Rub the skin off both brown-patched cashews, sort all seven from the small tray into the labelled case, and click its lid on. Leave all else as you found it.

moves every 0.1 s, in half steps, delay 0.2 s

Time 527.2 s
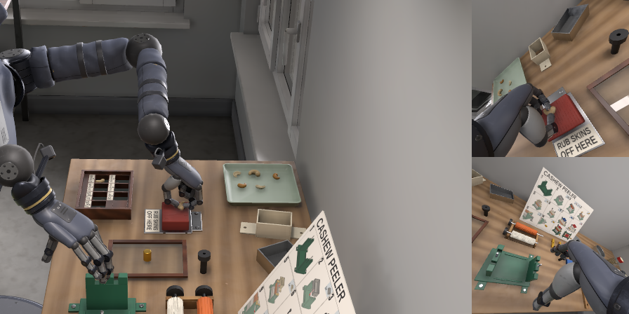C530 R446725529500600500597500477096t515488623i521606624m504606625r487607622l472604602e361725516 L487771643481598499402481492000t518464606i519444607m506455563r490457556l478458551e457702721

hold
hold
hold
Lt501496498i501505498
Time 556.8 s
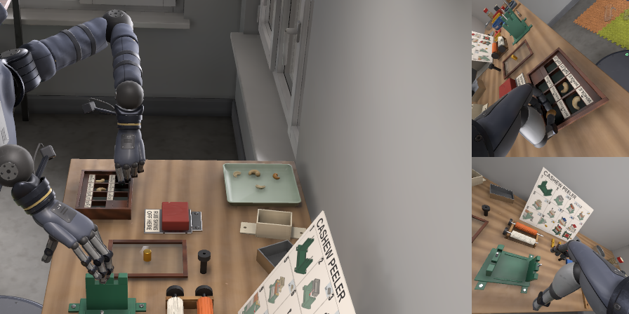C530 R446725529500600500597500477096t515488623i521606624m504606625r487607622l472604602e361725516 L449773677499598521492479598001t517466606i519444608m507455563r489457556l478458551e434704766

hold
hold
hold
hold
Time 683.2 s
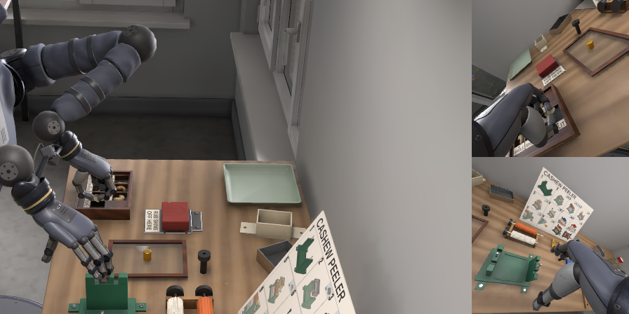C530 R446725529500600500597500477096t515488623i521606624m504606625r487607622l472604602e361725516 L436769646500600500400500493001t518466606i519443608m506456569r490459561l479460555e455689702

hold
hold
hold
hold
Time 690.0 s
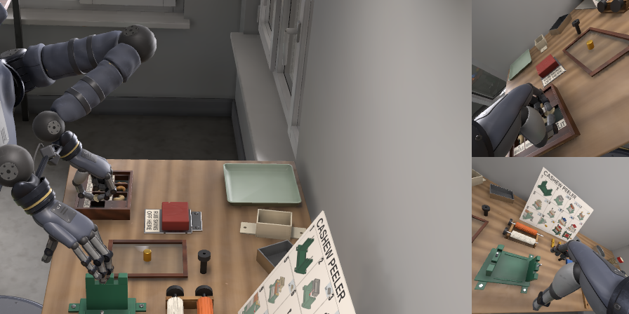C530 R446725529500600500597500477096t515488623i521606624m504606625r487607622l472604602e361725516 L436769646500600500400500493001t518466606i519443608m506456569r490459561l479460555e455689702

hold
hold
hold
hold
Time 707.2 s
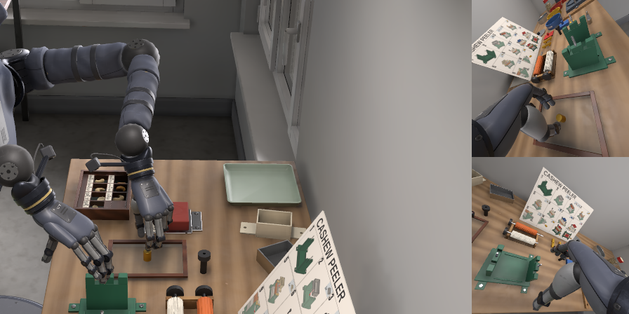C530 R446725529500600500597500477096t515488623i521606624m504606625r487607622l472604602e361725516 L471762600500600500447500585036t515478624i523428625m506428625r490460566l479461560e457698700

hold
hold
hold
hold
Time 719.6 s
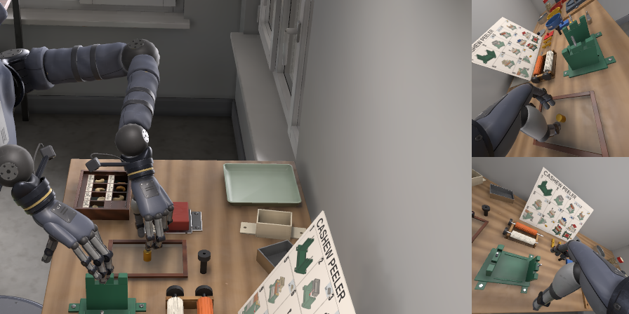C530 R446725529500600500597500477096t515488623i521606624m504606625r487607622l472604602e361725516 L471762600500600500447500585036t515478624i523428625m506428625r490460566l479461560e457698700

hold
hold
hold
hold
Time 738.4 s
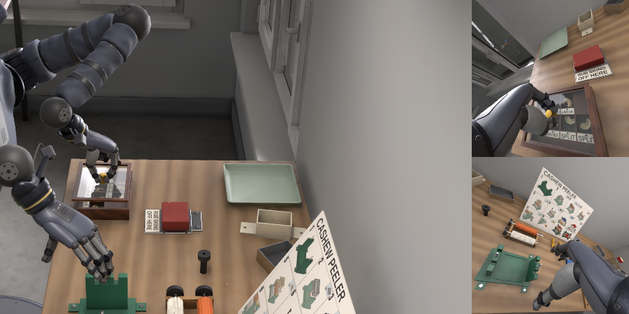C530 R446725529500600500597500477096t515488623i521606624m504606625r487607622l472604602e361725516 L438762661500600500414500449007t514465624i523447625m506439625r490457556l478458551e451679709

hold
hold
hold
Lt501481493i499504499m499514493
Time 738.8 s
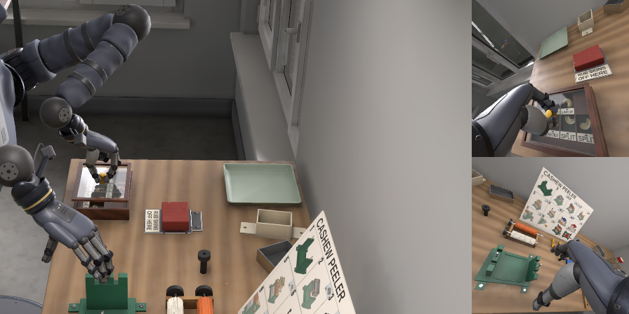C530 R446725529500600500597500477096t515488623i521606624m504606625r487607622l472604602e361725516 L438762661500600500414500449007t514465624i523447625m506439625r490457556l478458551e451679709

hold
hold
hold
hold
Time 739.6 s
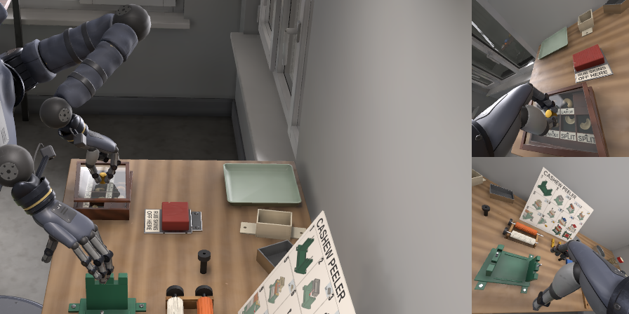C530 R446725529500600500597500477096t515488623i521606624m504606625r487607622l472604602e361725516 L438762661500600500414500449007t515465624i524446625m505440625r490457556l478458551e451679709

hold
hold
hold
hold
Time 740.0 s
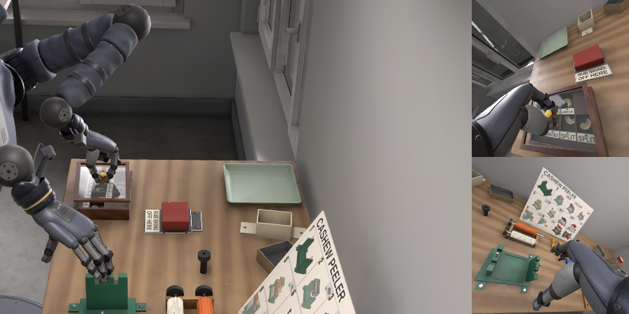C530 R446725529500600500597500477096t515488623i521606624m504606625r487607622l472604602e361725516 L438762661500600500414500449007t515465624i524446625m505440625r490457556l478458551e451679709

hold
hold
hold
hold
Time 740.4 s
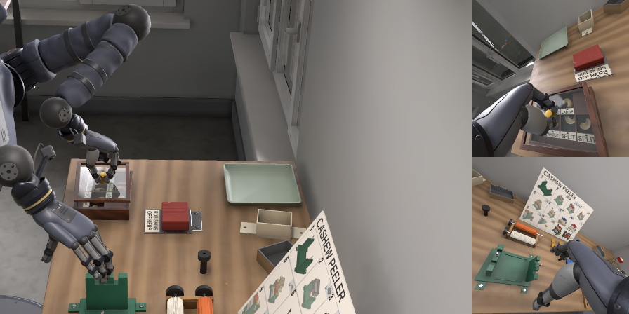C530 R446725529500600500597500477096t515488623i521606624m504606625r487607622l472604602e361725516 L438762661500600500414500449007t515465624i524446625m505440625r490457556l478458551e451679709

hold
hold
Lt499482493m501515492
hold
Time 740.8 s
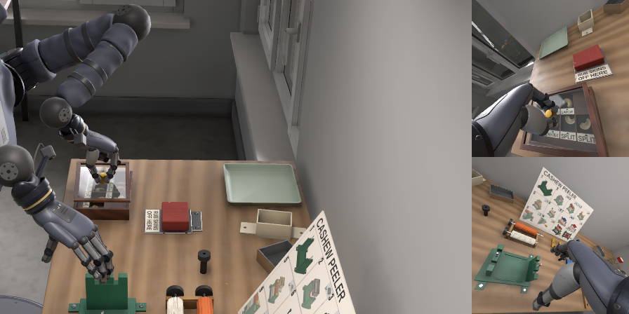C530 R446725529500600500597500477096t515488623i521606624m504606625r487607622l472604602e361725516 L438762661500600500414500449007t515465624i524446625m505440625r490457556l478458551e451679709

hold
hold
hold
hold
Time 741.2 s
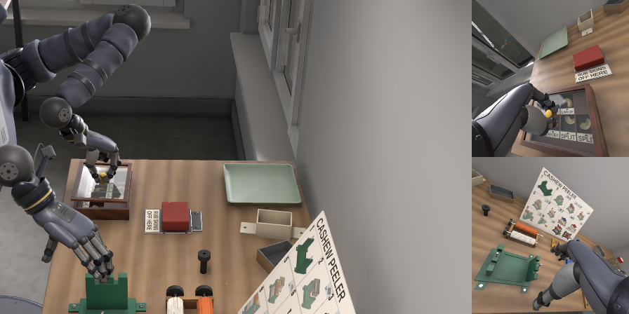C530 R446725529500600500597500477096t515488623i521606624m504606625r487607622l472604602e361725516 L438762661500600500414500449007t514465624i523447625m507439625r490457556l478458551e451679709

hold
hold
hold
hold
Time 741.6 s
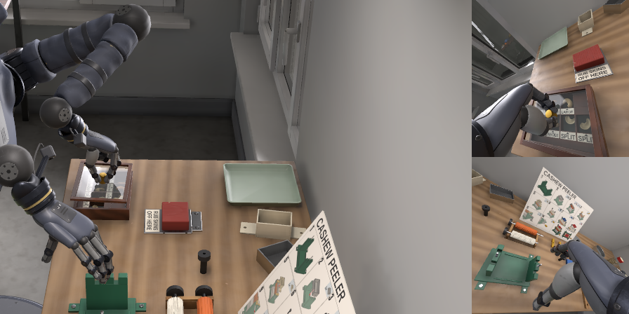C530 R446725529500600500597500477096t515488623i521606624m504606625r487607622l472604602e361725516 L438762661500600500414500449007t514465624i523447625m507439625r490457556l478458551e451679709

Lt501481493
hold
hold
hold
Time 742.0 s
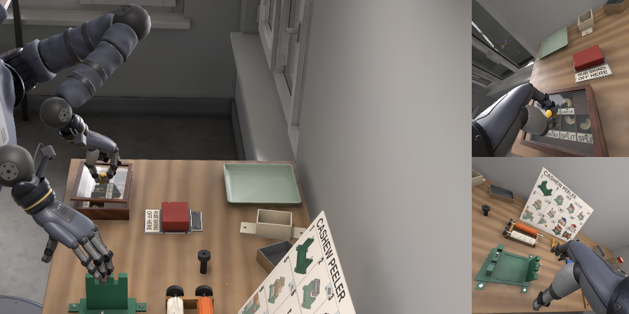C530 R446725529500600500597500477096t515488623i521606624m504606625r487607622l472604602e361725516 L438762661500600500414500449007t514465624i523447625m507439625r490457556l478458551e451679709

hold
hold
hold
hold
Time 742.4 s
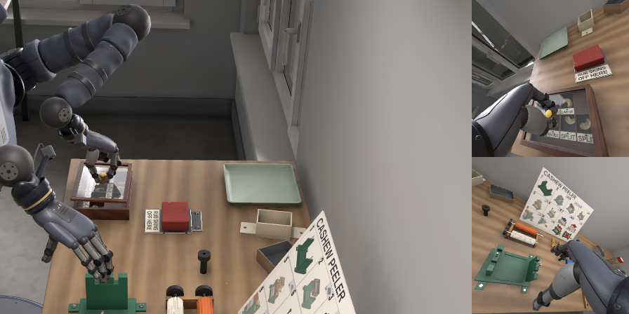C530 R446725529500600500597500477096t515488623i521606624m504606625r487607622l472604602e361725516 L438762661500600500414500449007t514465624i523447625m507439625r490457556l478458551e451679709

hold
hold
hold
hold
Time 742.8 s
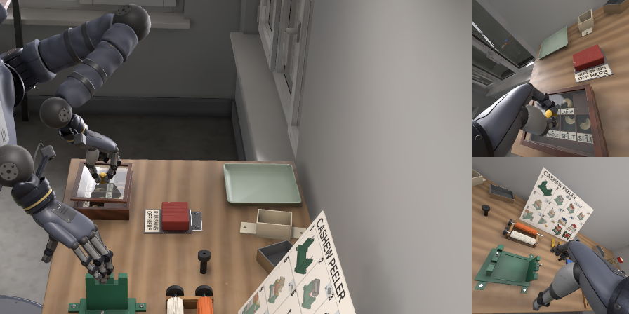C530 R446725529500600500597500477096t515488623i521606624m504606625r487607622l472604602e361725516 L438762661500600500414500449007t514465624i523447625m507439625r490457556l478458551e451679709

hold
hold
hold
Lt502481493i499503499
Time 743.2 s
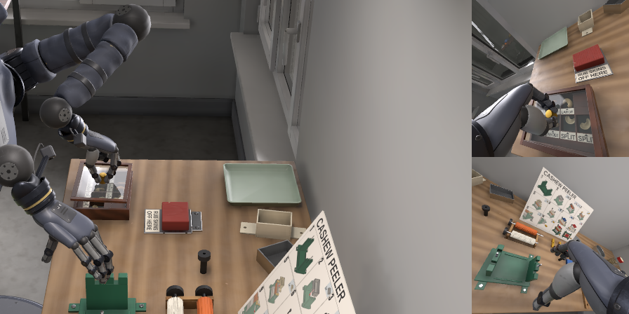C530 R446725529500600500597500477096t515488623i521606624m504606625r487607622l472604602e361725516 L438762661500600500414500449007t514465624i523447625m507439625r490457556l478458551e451679709

hold
hold
hold
hold
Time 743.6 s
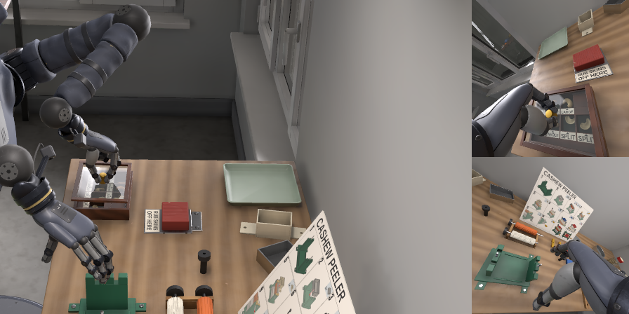C530 R446725529500600500597500477096t515488623i521606624m504606625r487607622l472604602e361725516 L438762661500600500414500449007t515465624i524447625m507440625r490457556l478458551e451679709

hold
hold
hold
hold
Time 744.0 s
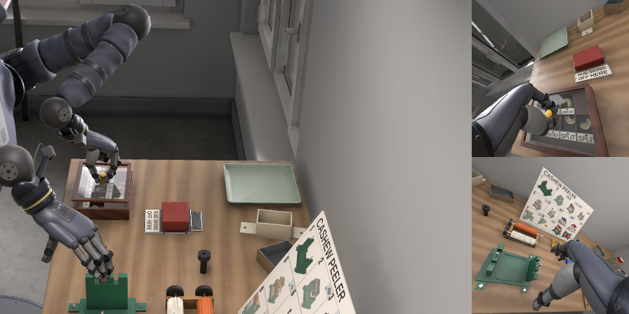C530 R446725529500600500597500477096t515488623i521606624m504606625r487607622l472604602e361725516 L438762661500600500414500449007t515465624i524447625m507440625r490457556l478458551e451679709

hold
hold
hold
hold
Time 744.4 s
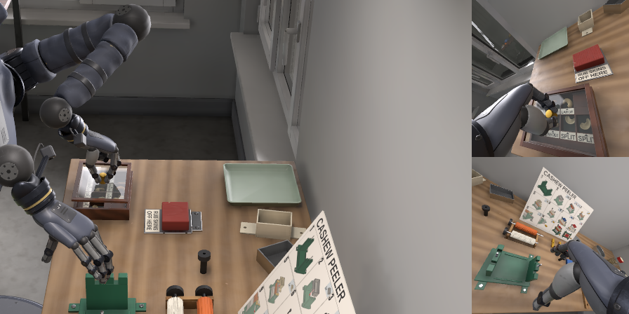C530 R446725529500600500597500477096t515488623i521606624m504606625r487607622l472604602e361725516 L438762661500600500414500449007t515465624i524447625m507440625r490457556l478458551e451679709

hold
hold
hold
hold
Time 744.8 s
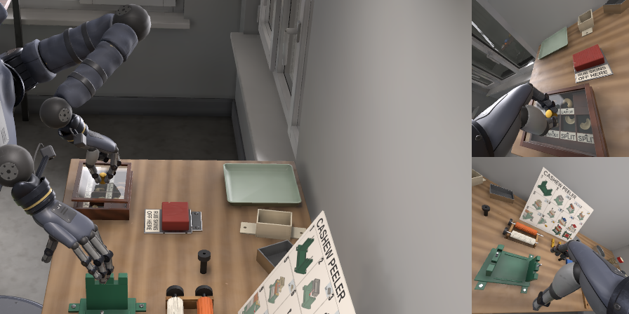C530 R446725529500600500597500477096t515488623i521606624m504606625r487607622l472604602e361725516 L438762661500600500414500449007t515465624i524447625m507440625r490457556l478458551e451679709

hold
hold
hold
hold
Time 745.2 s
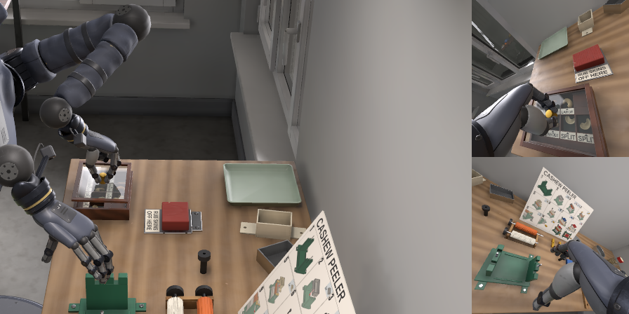C530 R446725529500600500597500477096t515488623i521606624m504606625r487607622l472604602e361725516 L438762661500600500414500449007t515465624i524447625m507440625r490457556l478458551e451679709

hold
hold
hold
hold
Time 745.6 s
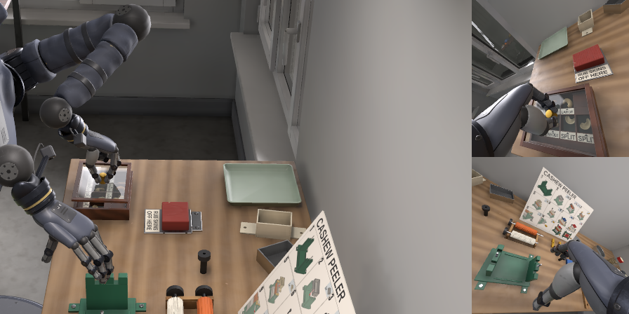C530 R446725529500600500597500477096t515488623i521606624m504606625r487607622l472604602e361725516 L438762661500600500414500449007t515465624i524447625m507440625r490457556l478458551e451679709

hold
hold
hold
hold
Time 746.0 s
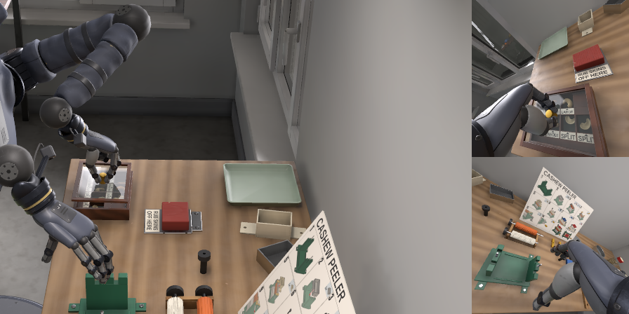C530 R446725529500600500597500477096t515488623i521606624m504606625r487607622l472604602e361725516 L438762661500600500414500449007t515465624i524447625m507440625r490457556l478458551e451679709

hold
hold
hold
hold
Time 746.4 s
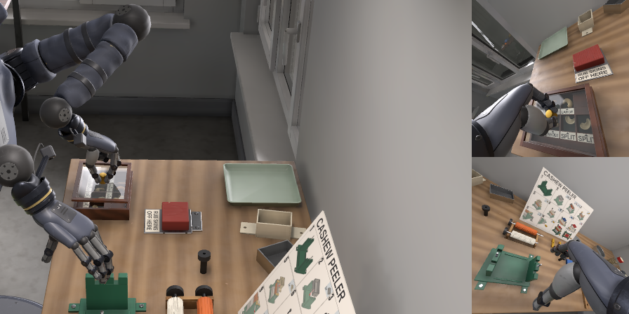C530 R446725529500600500597500477096t515488623i521606624m504606625r487607622l472604602e361725516 L438762661500600500414500449007t515465624i524447625m507440625r490457556l478458551e451679709

hold
hold
hold
hold
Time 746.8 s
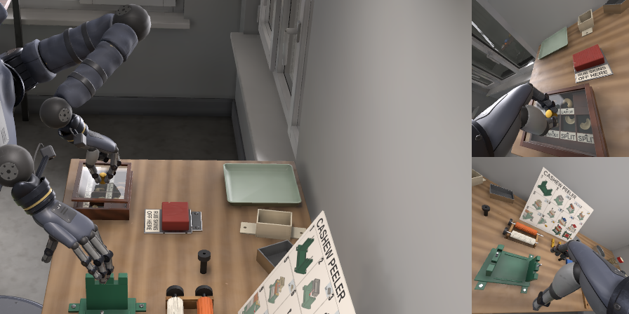C530 R446725529500600500597500477096t515488623i521606624m504606625r487607622l472604602e361725516 L438762661500600500414500449007t515465624i524447625m507440625r490457556l478458551e451679709

hold
hold
hold
hold
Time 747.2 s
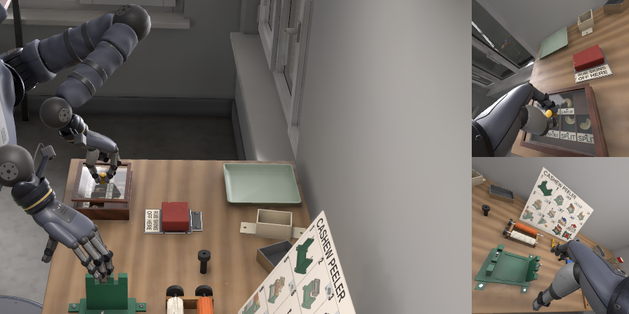C530 R446725529500600500597500477096t515488623i521606624m504606625r487607622l472604602e361725516 L438762661500600500414500449007t515465624i524447625m507440625r490457556l478458551e451679709

hold
hold
hold
hold
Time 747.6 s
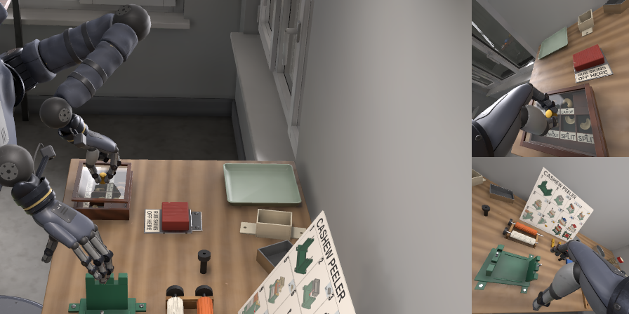C530 R446725529500600500597500477096t515488623i521606624m504606625r487607622l472604602e361725516 L438762661500600500414500449007t515465624i524447625m507440625r490457556l478458551e451679709

L500500500
L501510498500500497500
L501520498500500494500
L500522500
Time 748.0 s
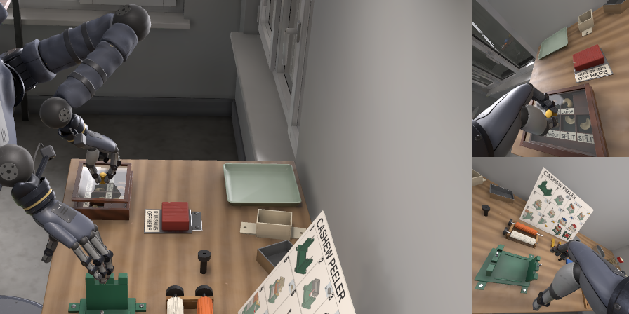C530 R446725529500600500597500477096t515488623i521606624m504606625r487607622l472604602e361725516 L438762661500600500414500449007t515465624i524447625m507440625r490457556l478458551e451679709

L500520500500500497500t502480492m499516491
L500516500
L500514500m498515492
L500518500
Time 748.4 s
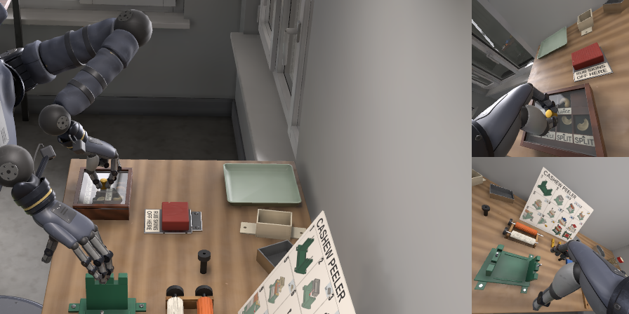C530 R446725529500600500597500477096t515488623i521606624m504606625r487607622l472604602e361725516 L439766660503600500414503449007t515465624i524447625m507440625r490457556l478458551e452681706

L500524500
L500526503
L500528503i498507496m500511497
L500528503
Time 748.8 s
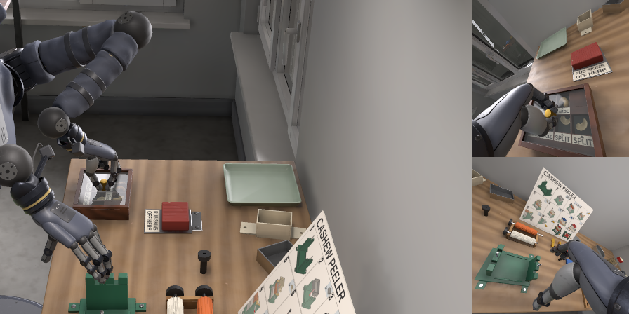C530 R446725529500600500597500477096t515488623i521606624m504606625r487607622l472604602e361725516 L439767660504600500414504450006t514464623i523447625m505439624r490457556l478458551e453682705

hold
hold
hold
hold
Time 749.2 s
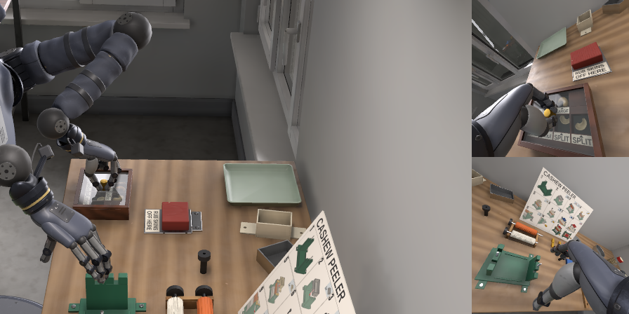C530 R445725529500600500597500477096t515488623i521606624m504606625r487607622l472604602e361725516 L439767660505600500414504450006t514464622i523447624m505438624r490457556l478458551e453682705

hold
hold
hold
hold
